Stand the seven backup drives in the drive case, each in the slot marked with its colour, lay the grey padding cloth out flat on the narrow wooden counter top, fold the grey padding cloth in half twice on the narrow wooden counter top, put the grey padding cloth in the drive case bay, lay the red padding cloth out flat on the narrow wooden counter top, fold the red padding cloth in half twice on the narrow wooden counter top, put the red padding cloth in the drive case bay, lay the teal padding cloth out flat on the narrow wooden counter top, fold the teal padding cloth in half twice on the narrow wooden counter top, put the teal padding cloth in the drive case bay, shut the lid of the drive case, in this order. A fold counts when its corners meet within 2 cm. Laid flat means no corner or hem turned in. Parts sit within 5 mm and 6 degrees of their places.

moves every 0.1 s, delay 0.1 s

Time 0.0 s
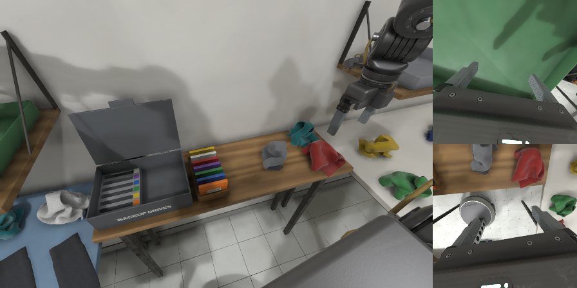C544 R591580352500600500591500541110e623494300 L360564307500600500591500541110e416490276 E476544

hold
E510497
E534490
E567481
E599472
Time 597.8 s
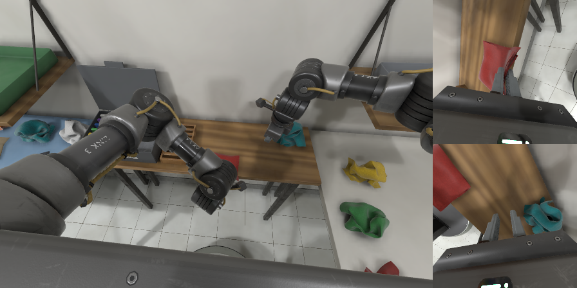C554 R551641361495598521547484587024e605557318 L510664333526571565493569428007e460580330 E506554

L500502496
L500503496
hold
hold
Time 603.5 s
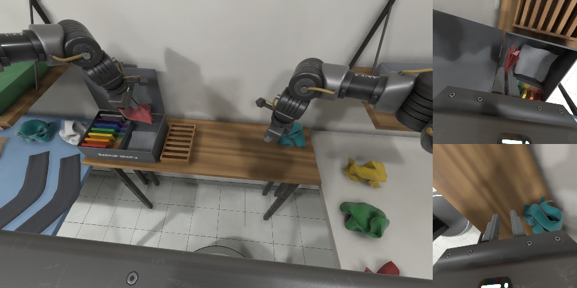C554 R551641361495598521547484587024e605557318 L425624386504594534491534406004e383538321 E506554

L501502499
L501506499
L501511499
L502514500
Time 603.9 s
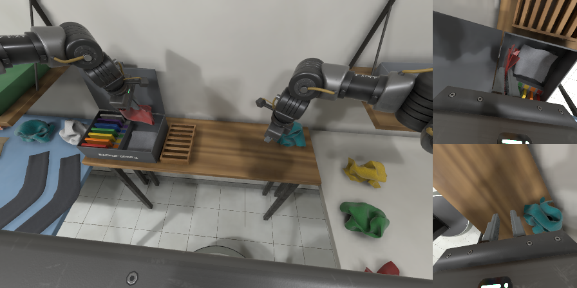C554 R551641361495598521547484587024e605557318 L425626386504594533491534406004e383538321 E506554

L502517500
L502518500
L502518499
L502518498
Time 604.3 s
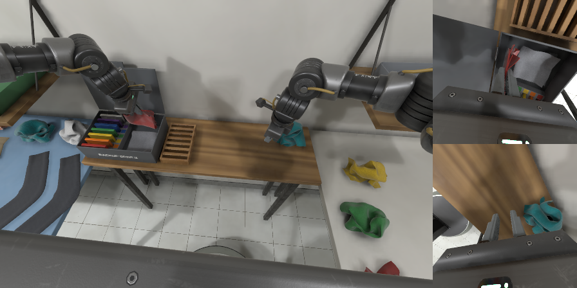C554 R551641361495598521547484587024e605557318 L426633386504594533491534406004e384542322 E506554

L501517498
L500517497e502507502
L500515495
L500514493
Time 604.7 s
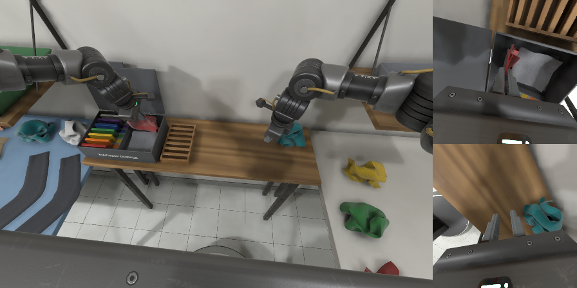C554 R551642361495598521547484587024e605558317 L426641385504594533491534406004e385547323 E506555

L499512490
L499510488499500500500
L498510487
L498510487498500500500
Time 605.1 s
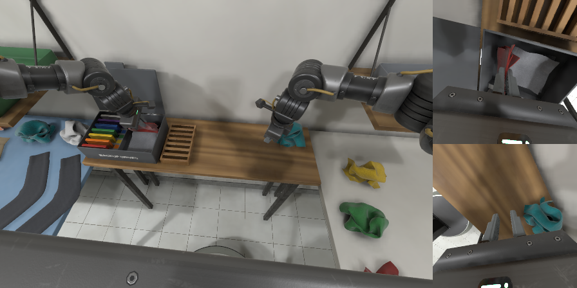C554 R551642361495598521547484587024e605558318 L426646381504594533491533406004e383550322 E506554

L499511487497500500500
L499511487496500501500
L499512487495500501500
L499512487495500500500
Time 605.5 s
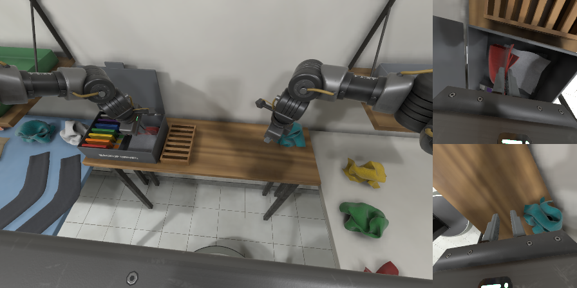C554 R551642361495598521547484587024e605558318 L425650376503596529491529405004e382552322 E506554

L499512488494500500500
L499512488494500501500
L499511489493500501500
L499511489493500501500
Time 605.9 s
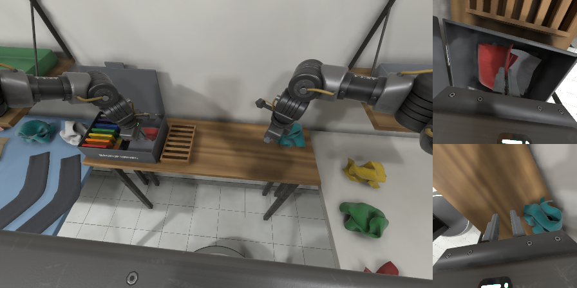C554 R551642361495598521547484586024e605558318 L425656370502598520490520403004e384555323 E506554

L499511489492500501500
L499511490492500501500
L499510490492500501500
L499508491493500501500e509502506
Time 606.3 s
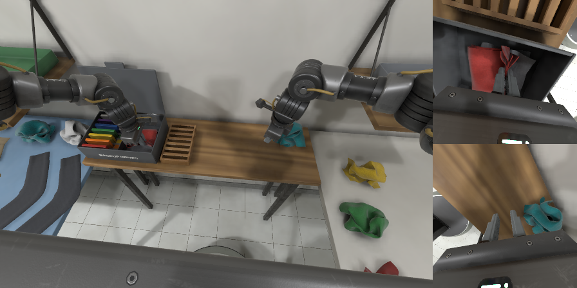C554 R551642361495598521547484586024e605558318 L424660367501599511490511401004e386556324 E506554

L500506493494500500500e508499505
L500504496495500500500e506499503
Le504500502
L499502498
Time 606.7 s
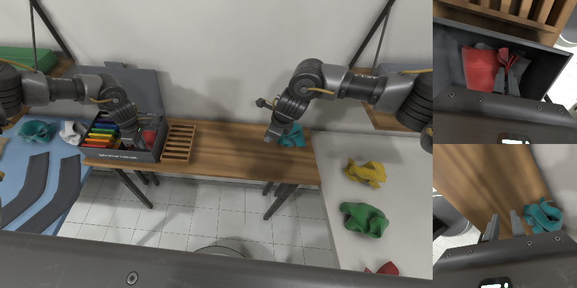C554 R551642361495598521547484586024e605557318 L424662364501600503490504401005e389556326 E506554

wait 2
L500501499
L500501499500500500500
L500501499502500500500
L499501499504500500500
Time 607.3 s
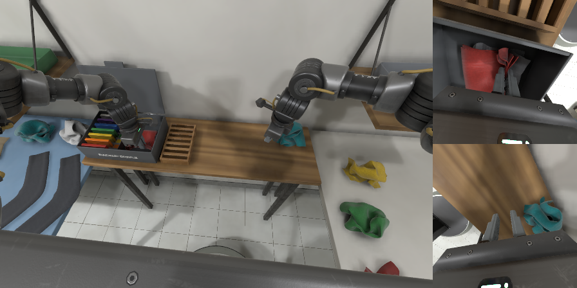C554 R551641361495598521547484587024e605557318 L424661364501600504490505401005e389556325 E506554

L499500498505500500500
L499500498507500499500
L499500497507500499500
L499500497507500499500
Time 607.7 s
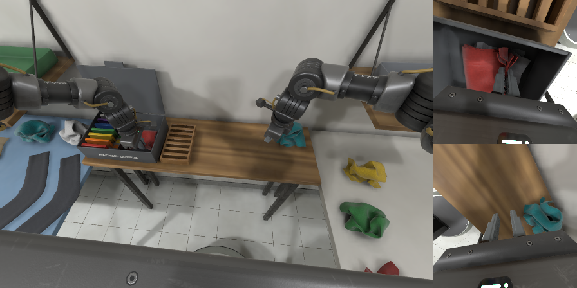C554 R551641361495598521547484587024e605557318 L424661364501599512490512401005e386556324 E506554

L500499498505500499500
L500499499503500500500
L500500500501500500500
hold
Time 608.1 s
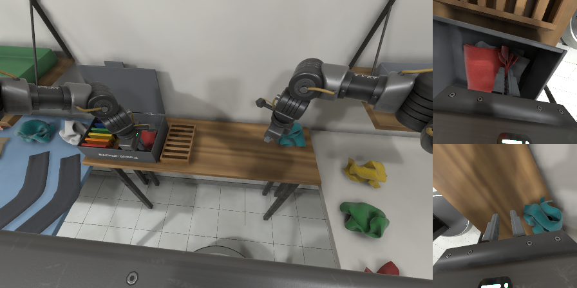C554 R551641361495598521547484587024e605557318 L424661363502598519490519402005e382556321 E506554

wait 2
L500500500500500500510
hold
L500500500499500500500
L500499500499500500508
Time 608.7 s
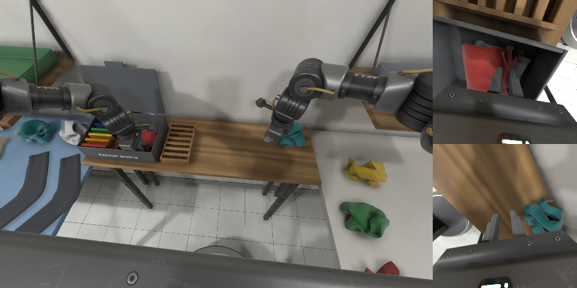C554 R551641361495598521547484587024e605557318 L424661363502598519490519402015e382557321 E506554

L500499500499500500500
L500499499498500500500
L500498498498500500500
L500496498498500501504
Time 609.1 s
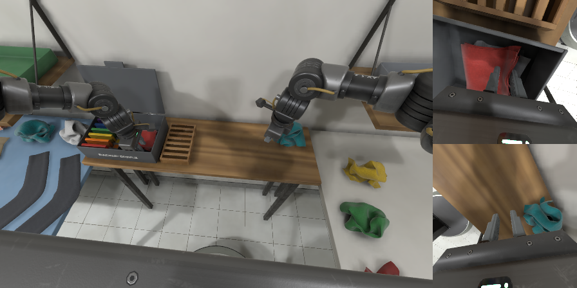C554 R551641361495598521547484587024e605557318 L424661363502599517490517402023e382556321 E506554

L500494497497500501500
L500491497496500500500
L500489496496500500500
L499487497497500500500
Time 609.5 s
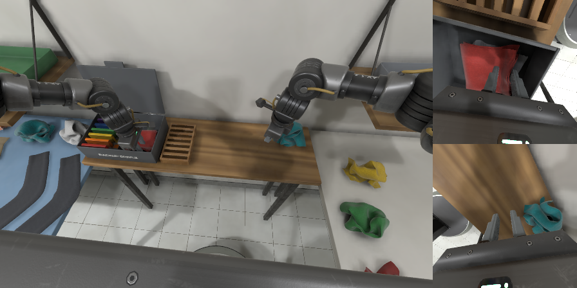C554 R551641361495598521547484587024e605557318 L424658362502599512490512401027e383554322 E506554

L500485497
L500483498499500500504
L501481498
L500480498500500500506
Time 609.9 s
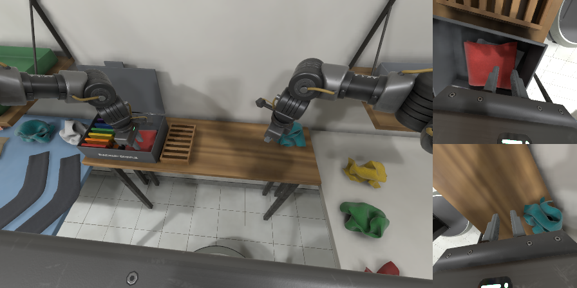C554 R551641361495598521547484587024e605557318 L424653361502600510490510401027e382551321 E506554

L501476499502500500500
L502474498503500500500
L503472499504500500500e493482494
L502475498504500500500e495483495
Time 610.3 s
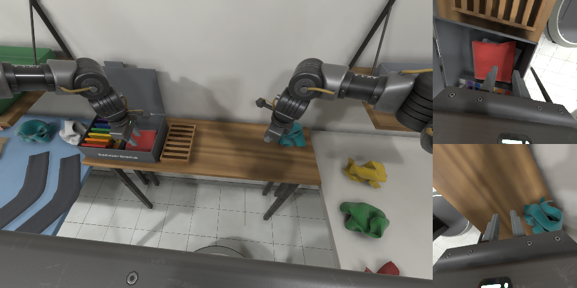C554 R551641361495598521547484587024e605557317 L424643360502599512490512401033e380546319 E506554

L502481499503500500500
L502487499502500500500
L501493500
hold
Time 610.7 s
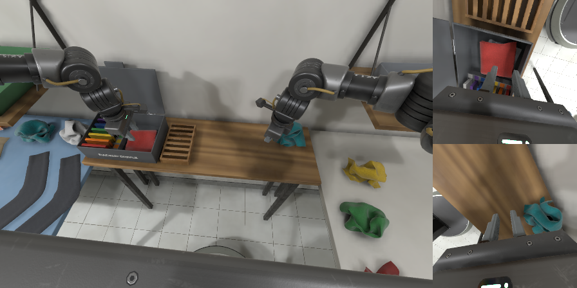C554 R551641361495598521547484587024e605557318 L425635360502599517490517402033e378541318 E506554

hold
hold
R501501501500503500500 L501499499500500499500
R503502502499506500500 L503498499500500499503
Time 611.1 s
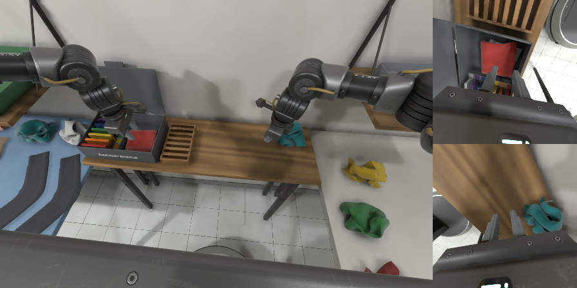C554 R551641361496598521548484586024e605557318 L425634360502599517490517402033e378540318 E506554

R505505504498510501500 L506496498500500498500
R506506506498513501500 L508495498500500498500
R507508508498515501500e495500502 L509494497500500498500
R508508508497517501500e493497503 L510493497500500497500
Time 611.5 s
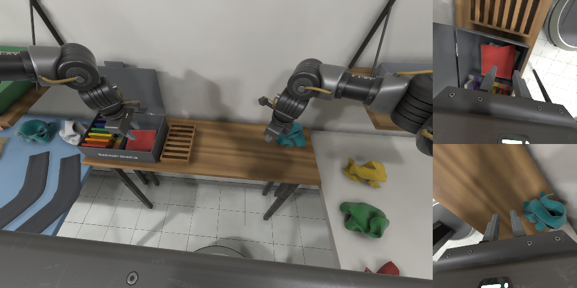C554 R553644363498598519560486579024e604559318 L427633359504598517491517402036e377540317 E506554

R508508508497518502500e492497504 L510492497500500497500
R508508508497517501500e492502503 L510492497500500497500
R508508508497517501500 L510493497500500497500
R508508508497517501500 L510493497501500497500
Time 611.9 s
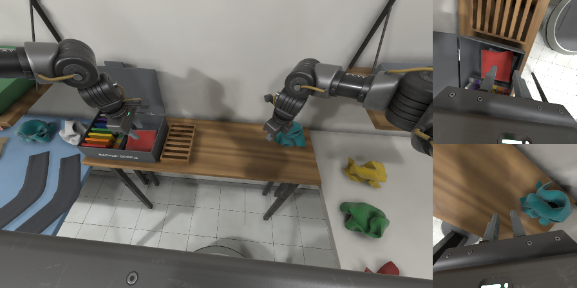C554 R557647366500599515578490562024e601558319 L432630358508598517491518402036e377539317 E506554

R508508508497518501500 L511493497501500497500
R508509508497517501500 L511493496500500497500
R508510508497517501500 L513494496500500496500
R509511508497517501500 L515495496500500495500
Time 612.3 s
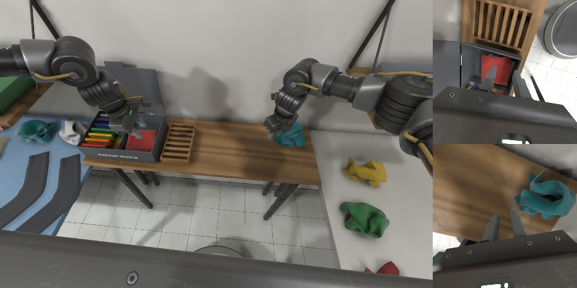C554 R560651370502599510591494541024e597561320 L436627356512598518492519402036e377538317 E506554

R510511508497518500500 L516496495500500495500
R509512508497518499500 L516496494500500495503
R509513507497517499500 L517496494500500495500
R509512508498517500500 L517495495500500494500
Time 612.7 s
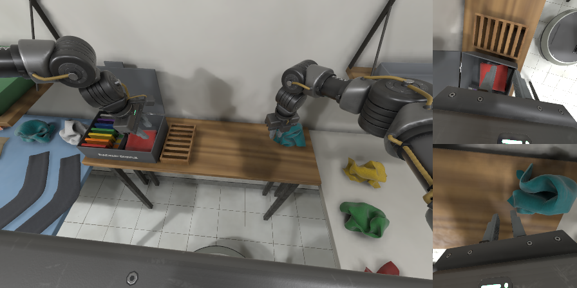C554 R564656373503600505598496517024e591565321 L442625354519596518494520402039e377539317 E506554

R509512507498516500500 L516495495500500494500
R508511506498515500500 L515496495500500495500
R507508505498512499500 L512497496
R504505504499508499500 L508498498500500498500
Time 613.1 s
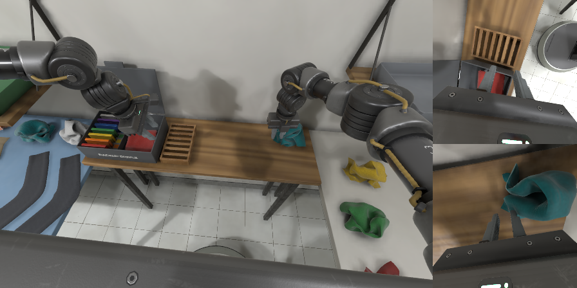C554 R567660376504600501600496495024e584569322 L449624352526595518495520402039e377539317 E506554

R502503502500504500500
L501499499500500499500
hold
hold
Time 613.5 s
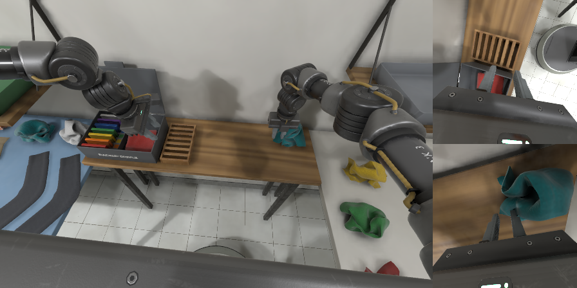C554 R568661376504600500599496490024e580570322 L450623352527594518496520402039e377540317 E506554

hold
hold
R499501500500502500500
R498502500500504500500
R497503499500506500500
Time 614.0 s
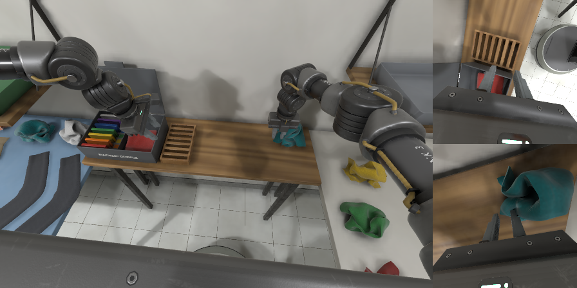C554 R568662377504600500599496488024e580570322 L450623352527594518495520402039e377540317 E506554

R496504499500508500500
R496506499500508500500
R497507500500506500500
R499508500
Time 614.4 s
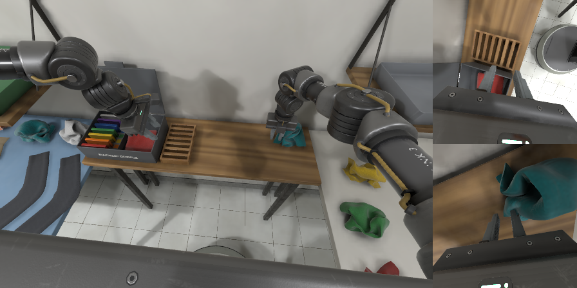C554 R567664376504600499597496478024e578572322 L450623352527594518496520402039e377540317 E506554

R500508500500501500500
R500508500
R500507500
R500505500
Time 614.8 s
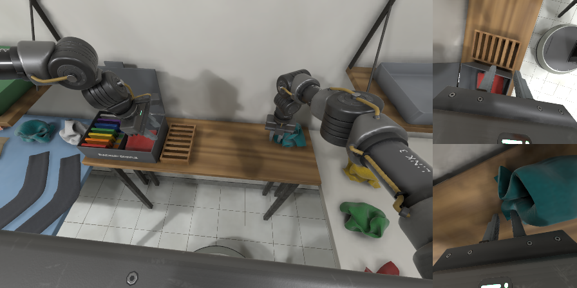C554 R566667376504600499597496477024e574574322 L450623352527594518496520402039e377540317 E506554

R500503500
R500502500
hold
hold
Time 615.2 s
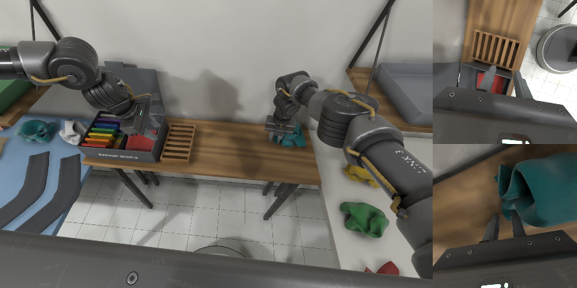C554 R566668377504600499597496477025e572575322 L450623352527594518495520402039e377540317 E506554

R500502500500500500492
hold
hold
R500502500
R500502500500500500493
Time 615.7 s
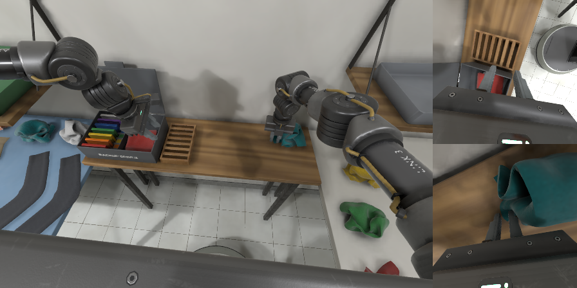C554 R566668377505600499597495476017e572575322 L450623352527594518495520402039e377540317 E506554

hold
hold
hold
R500502500500500501495
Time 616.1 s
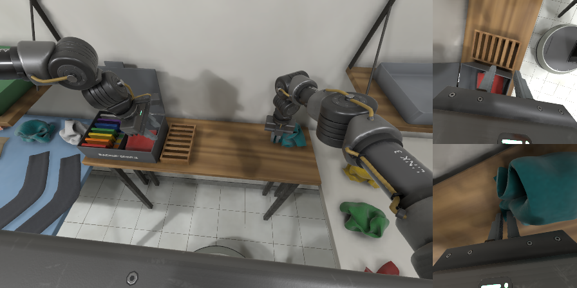C554 R567668377505600499597495476010e572575322 L450623352527594518495520402039e377540317 E506554

R500502500500500501495
hold
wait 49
R499500500
R498497499501499501500
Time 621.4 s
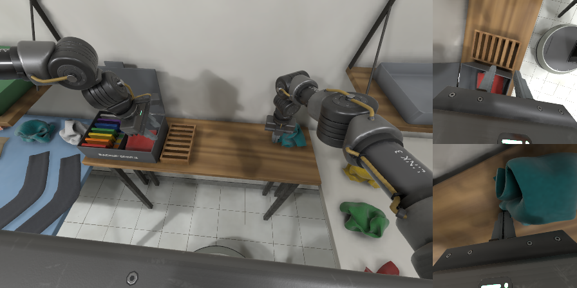C554 R566667377505600499597495476001e572575322 L450623352527594518495520402039e377540317 E506554

R498492499
R499487499501499501500
R498485499501498501500
R497485499501498502500
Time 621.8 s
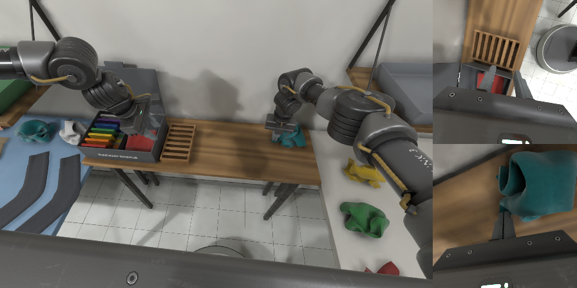C554 R565663376504600501598497478001e580572322 L450623352527594518495520402039e377540317 E506554

R498489499
R499492500500499501500
R499496500
hold
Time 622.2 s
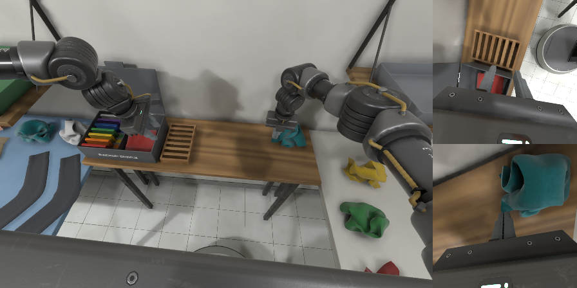C554 R565660376502600501598498480001e583571322 L450623352527594518495520402039e377540317 E506554

hold
hold
R500500499500499500509
R500501499500498499519
R501502500499497499500
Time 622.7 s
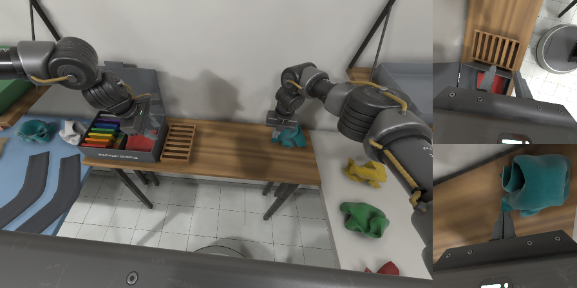C554 R565660376502600501598498481001e583570322 L450623352527594518495520402039e377540317 E506554

R501502500499496499524
R501502500499495498500
R501502500499495498500
R500504500499496498500
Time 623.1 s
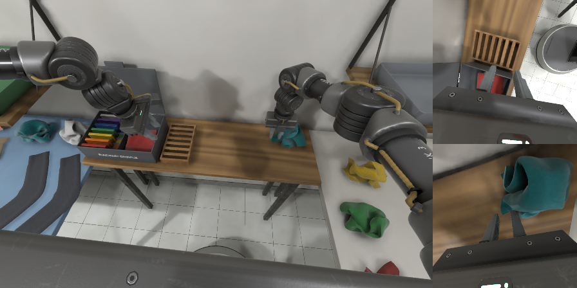C554 R565661376504600500599496487024e581570322 L450623352527594518495520402039e377540317 E506554

R500506500499497499500
R500508499
R500509500
R500509500
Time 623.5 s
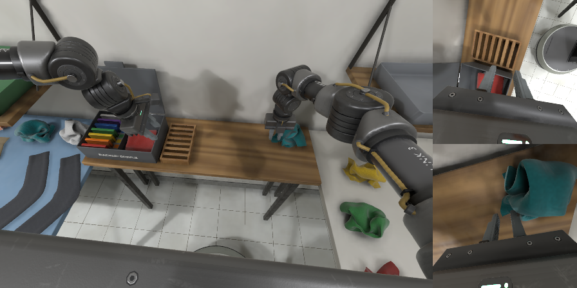C554 R565663376505600499599495490024e577572323 L450623352527594518495520402039e377540317 E506554

R500509500
R501509500
R500509500
R500506500
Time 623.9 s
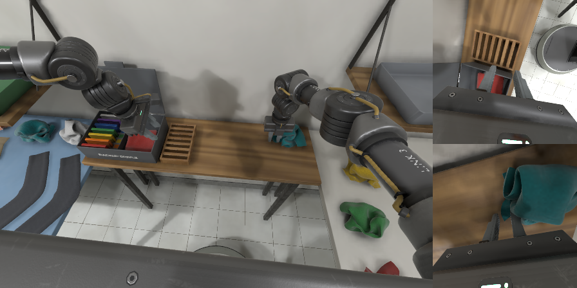C554 R565667376505600499599494490024e574574322 L450623352527594518495520402039e377540317 E506554

R500504500
R500503499
hold
hold
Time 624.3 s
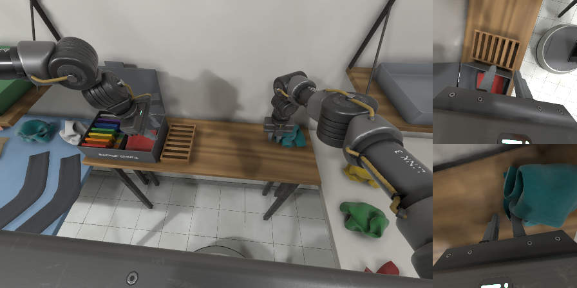C554 R565668376506600499599494490025e572575322 L450623352527594518495520402039e377540317 E506554

hold
hold
R500503500500500500489
hold
hold
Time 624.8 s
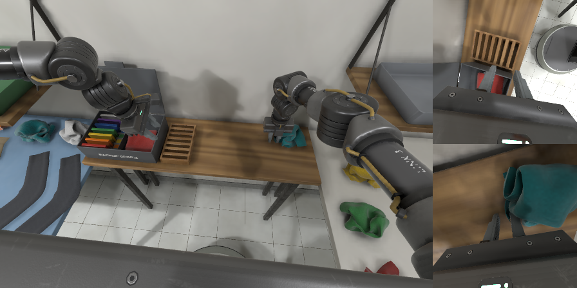C554 R565668376506600500599494490014e572575322 L450623352527594518496520402039e377540317 E506554

hold
R500503499500500501493
hold
hold
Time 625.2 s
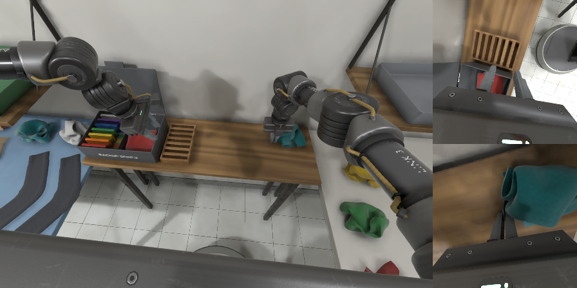C554 R565667376506600500599494490005e573575322 L450623352527594518496520402039e377540317 E506554

hold
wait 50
R499501499
R499498499500499501500
R499492499501499501495
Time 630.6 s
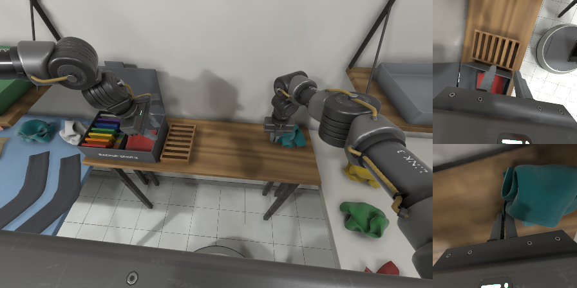C554 R565667376506600500599494490005e573575322 L450623352527594518496520402039e377540317 E506554

R498486499501499502500
R498482499501498502500e519486501
R498483499501498502500
R498487499
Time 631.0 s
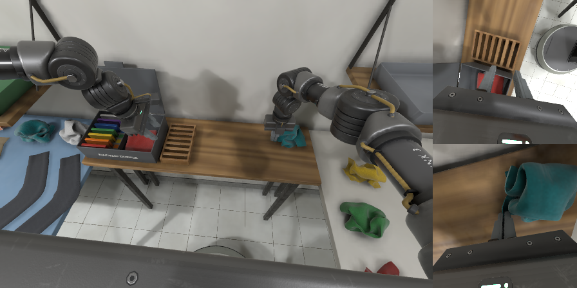C554 R564663375504600501600496492002e580572322 L450623352527594518495520402039e377540317 E506554

R499492499500499501500 L500501500
R499496499
hold
hold
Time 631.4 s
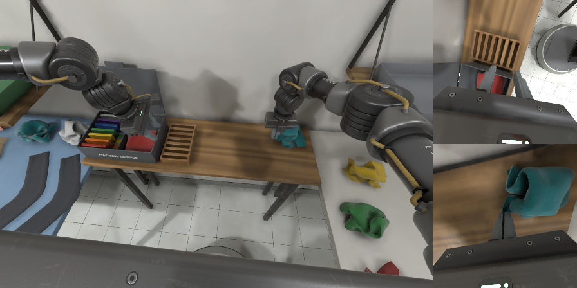C554 R564659375502600502600498494002e584569322 L450623352527594518495520402039e377540317 E506554

R500500500
hold
R500499500 L501500500
R499496499 L503499499500499499500
R498491499501500500500 L506498499500499498500
